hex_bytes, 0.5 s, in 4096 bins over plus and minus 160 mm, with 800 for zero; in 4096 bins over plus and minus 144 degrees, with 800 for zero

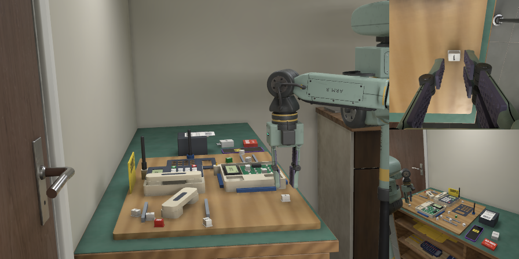R 214 364 1219, 0 100 0, 100 0 4, 28. Base. Camera 436, -1 18 98, 100 5 0

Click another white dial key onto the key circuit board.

8087FD8E7800800800C34800800800
